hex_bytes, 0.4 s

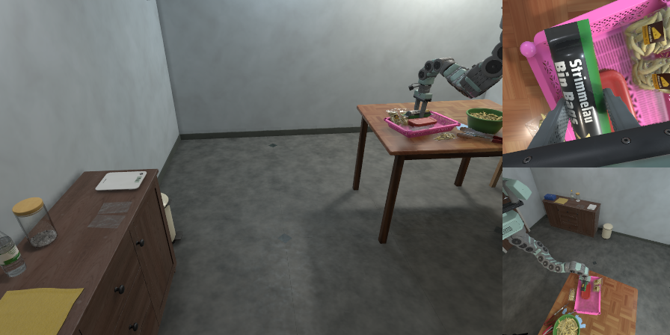R 1020 750 1895, 0 100 -1, -14 1 99, 49. Base. Camera 1659, -2 50 87, 100 5 0

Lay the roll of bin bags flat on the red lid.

5619179117F67FA6B29E5800800800
